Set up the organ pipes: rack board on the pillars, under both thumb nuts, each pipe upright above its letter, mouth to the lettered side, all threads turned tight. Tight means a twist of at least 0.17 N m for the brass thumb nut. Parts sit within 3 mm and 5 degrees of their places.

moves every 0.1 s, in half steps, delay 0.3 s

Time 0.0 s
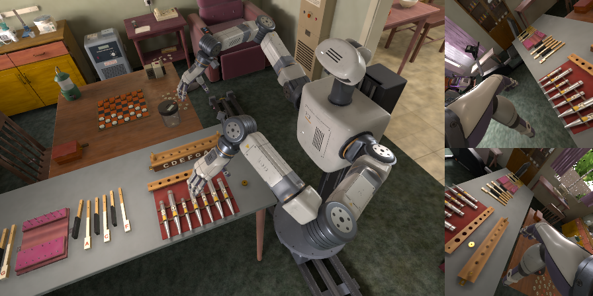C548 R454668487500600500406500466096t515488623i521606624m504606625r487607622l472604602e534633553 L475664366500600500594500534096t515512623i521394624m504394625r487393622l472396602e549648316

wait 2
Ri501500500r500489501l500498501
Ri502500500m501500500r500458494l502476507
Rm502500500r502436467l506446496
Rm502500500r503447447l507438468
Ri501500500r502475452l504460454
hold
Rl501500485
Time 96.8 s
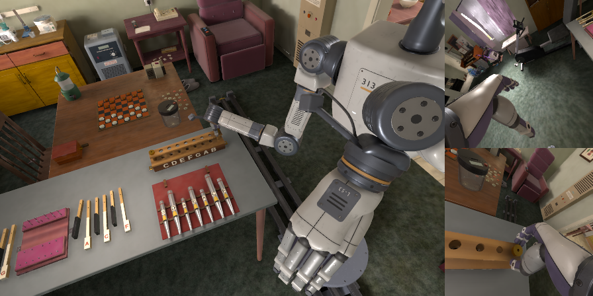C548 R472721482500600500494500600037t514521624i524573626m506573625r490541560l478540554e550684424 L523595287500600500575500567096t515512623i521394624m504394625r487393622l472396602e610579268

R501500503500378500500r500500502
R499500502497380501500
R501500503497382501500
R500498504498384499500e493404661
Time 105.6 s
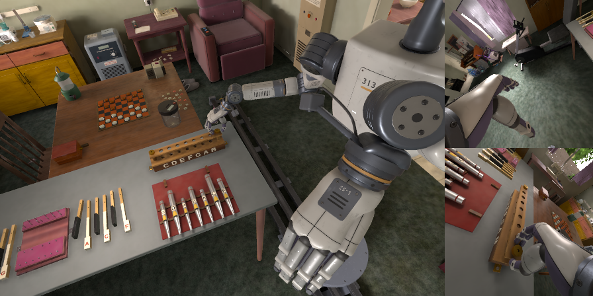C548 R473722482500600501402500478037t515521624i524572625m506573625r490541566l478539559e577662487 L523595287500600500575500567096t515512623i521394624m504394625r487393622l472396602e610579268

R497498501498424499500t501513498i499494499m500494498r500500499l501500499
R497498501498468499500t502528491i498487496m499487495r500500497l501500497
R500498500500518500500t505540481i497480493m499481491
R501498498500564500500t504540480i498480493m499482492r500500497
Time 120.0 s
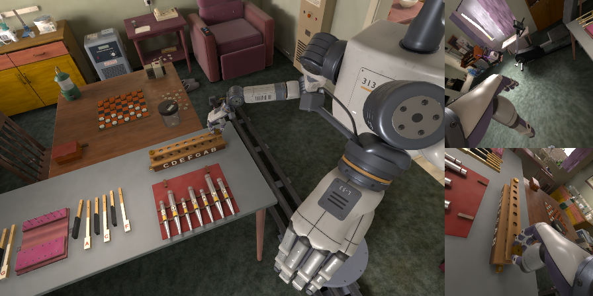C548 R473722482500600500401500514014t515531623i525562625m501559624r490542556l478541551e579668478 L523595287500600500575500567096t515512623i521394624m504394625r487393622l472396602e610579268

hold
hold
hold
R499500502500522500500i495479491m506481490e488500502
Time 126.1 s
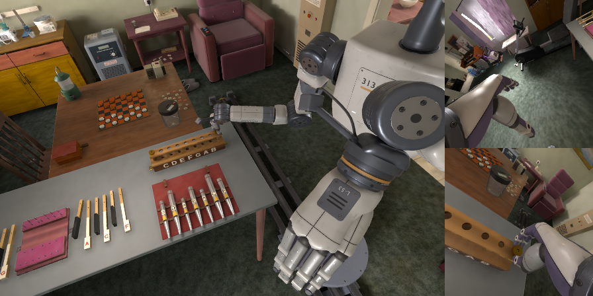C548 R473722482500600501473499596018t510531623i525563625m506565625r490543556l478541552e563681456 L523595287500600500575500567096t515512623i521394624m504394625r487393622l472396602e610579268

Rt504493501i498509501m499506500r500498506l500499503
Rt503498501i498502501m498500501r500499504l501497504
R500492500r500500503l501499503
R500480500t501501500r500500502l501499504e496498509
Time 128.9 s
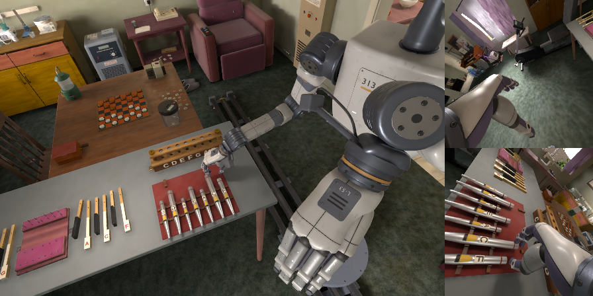C548 R470727421500600501400500508033t515523624i524571625m506571625r490540566l479539560e563677466 L523595287500600500575500567096t515512623i521394624m504394625r487393622l472396602e610579268

R498510445500468500500
R500510463498478499500
R499506480498488499500
R499502491
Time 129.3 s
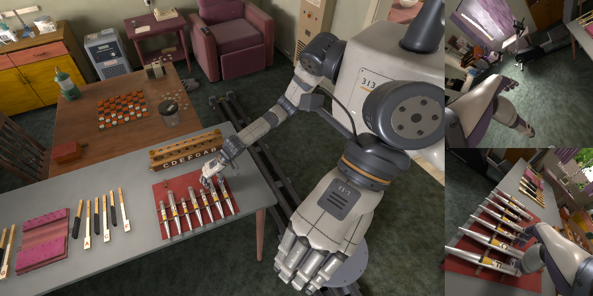C548 R469730406500600501403500478033t515523624i524571625m506571625r490540566l479539560e555676466 L523595287500600500575500567096t515512623i521394624m504394625r487393622l472396602e610579268

hold
hold
hold
hold
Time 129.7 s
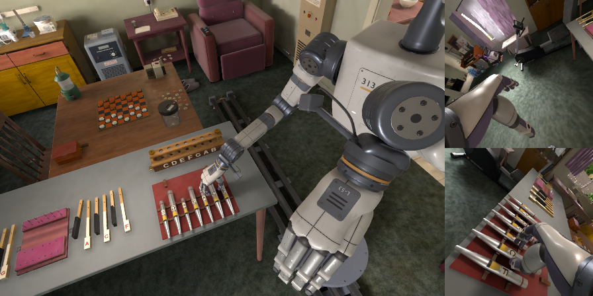C548 R469732401500600500406500467033t515523624i524571625m506571625r490540566l479539560e551675466 L523595287500600500575500567096t515512623i521394624m504394625r487393622l472396602e610579268

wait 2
R500510500
R500522500
R498536499
R498542499499500502500
R498538499
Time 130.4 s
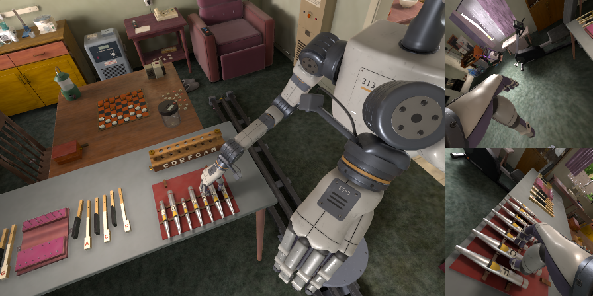C548 R469732401500600500405500467033t515523624i524571625m506571625r490540566l479539560e551676466 L523595287500600500575500567096t515512623i521394624m504394625r487393622l472396602e610579268

R500528500t500506500i500495500m500495500
R500516500
R500508500i500494500m500495500
Rt500505500i500494500m500495500
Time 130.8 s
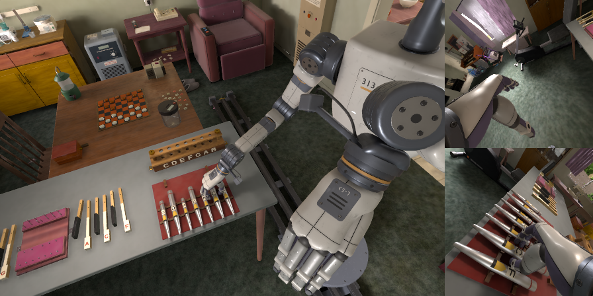C548 R468740401500600500406500467033t515523624i524571626m506571625r490540566l479539560e552677464 L523595287500600500575500567096t515512623i521394624m504394625r487393622l472396602e610579268

Rt500501500i500499500m500499500
Rt500509497i499496498m500496498r500500499l500500499
Rt501518494i499492497m500492496r500500497l500500497
Rt502524491i498489496m500489495l501500497
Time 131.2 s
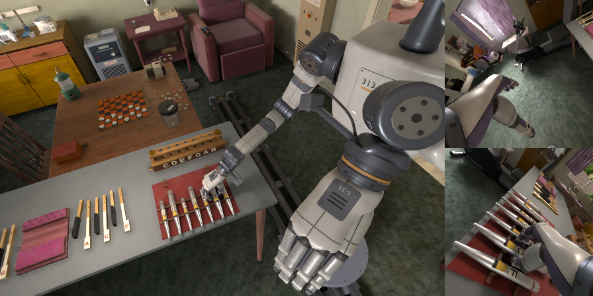C548 R468742400499600500406499467022t515528625i524565626m506565626r490540566l479539560e552677463 L523595287500600500575500567096t515512623i521394624m504394625r487393622l472396602e610579268

Rr500500497
Ri498489497m499489496r500500497l501501497
Rt502522493
Rr500500497
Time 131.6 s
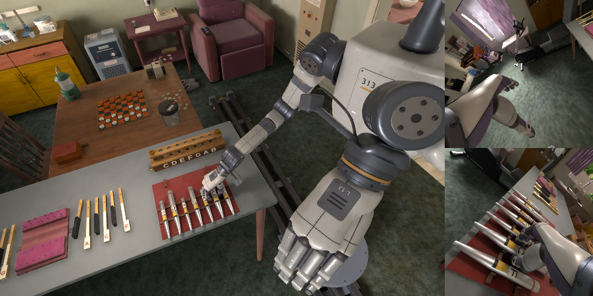C548 R469742401500600500405500467019t515530624i523564625m507565625r490540563l479539557e552677463 L523595287500600500575500567096t515512623i521394624m504394625r487393622l472396602e610579268

R500492500r500500497l500500498
R500476500
R491456505506500502500r500501497l500500498
R477438514515498506500
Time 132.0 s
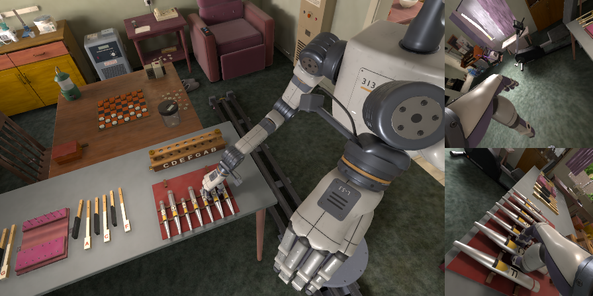C548 R469742401500600500406500467019t515530624i523564625m506565625r490540560l479540554e552677463 L523595287500600500575500567096t515512623i521394624m504394625r487393622l472396602e610579268

R460432525526498510500
R448440533533498513500t502522492r499501499l500501499
R443454535537498515500
R440458536541498516500
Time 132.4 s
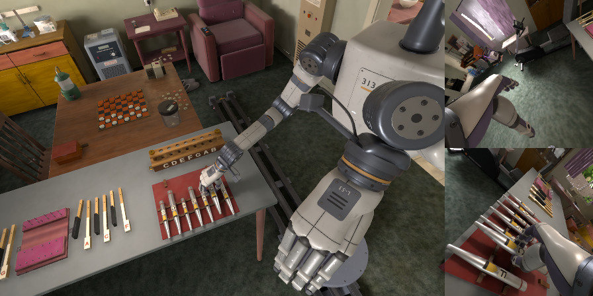C548 R466732403497600506406499467019t515530624i523565625m506565625r490541557l479540552e551676465 L523595287500600500575500567096t515512623i521394624m504394625r487393622l472396602e610579268

R442460537541498516500r500501499l500501499e450486495
R442458537539498516500e450484495
R441458539539498516500e452484496
R441460539539498516500e455484493
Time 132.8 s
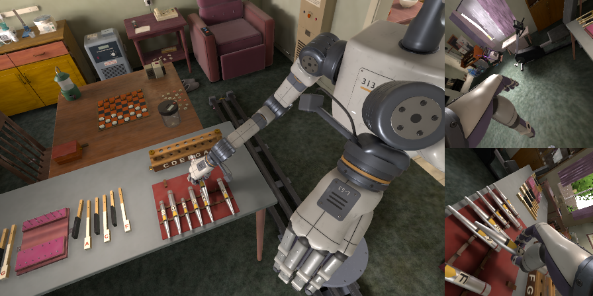C548 R454723411487594532406498465019t515531624i523565625m506565625r490542557l478541551e542674464 L523595287500600500575500567096t515512623i521394624m504394625r487393622l472396602e610579268

R441460539539498516500e457484494
R442462537539498516500e460482492
R442462537539498516500e462482493
R439460538538498518500e462482493
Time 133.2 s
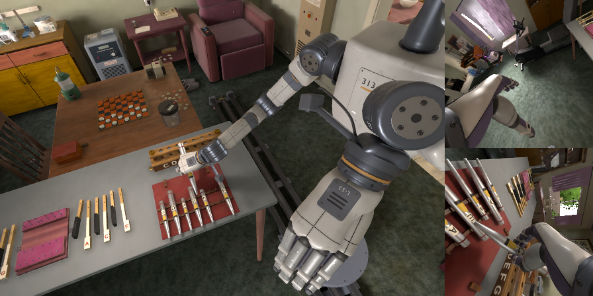C548 R442714420477580555407498463019t515531624i523565625m506565625r490543556l478542551e533671463 L523595287500600500575500567096t515512623i521394624m504394625r487393622l472396602e610579268

R441462539538498518500e464482494
R441462539539498516500
R441462541539498516500
R441464541539498516500
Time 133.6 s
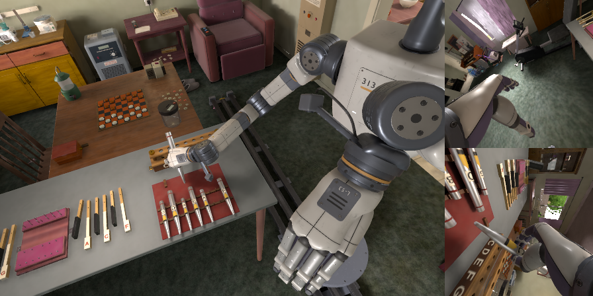C548 R430705428468560574408498462019t515531624i523565625m506565625r490543556l478542551e525668462 L523595287500600500575500567096t515512623i521394624m504394625r487393622l472396602e610579268

R442466543539498516500
R442468548539498516500
R446478560539498516500
R451490573536496517500
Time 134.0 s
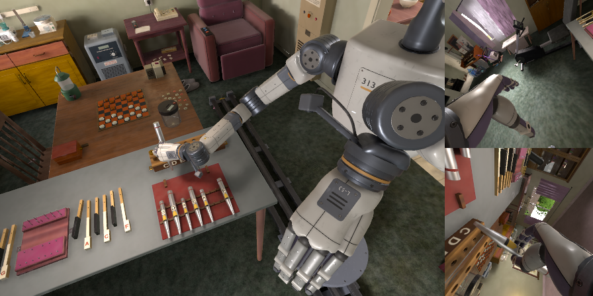C548 R417697437462534586408499460019t515531624i523565625m506565625r490543556l478542551e518664461 L523595287500600500575500567096t515512623i521394624m504394625r487393622l472396602e610579268

R463500571530496512500
R475504557520498508500
R487504533513500505500
R494504515
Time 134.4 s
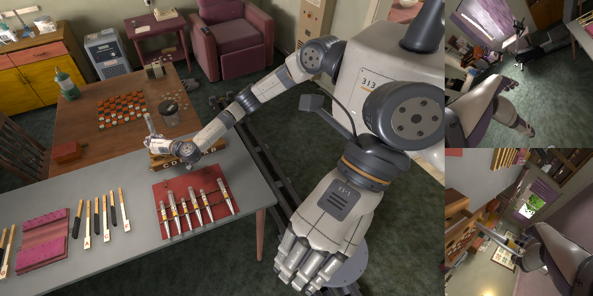C548 R407692450459506591409500459019t515531624i523565625m506565625r490543556l478542551e513660460 L523595287500600500575500567096t515512623i521394624m504394625r487393622l472396602e610579268

hold
hold
hold
hold
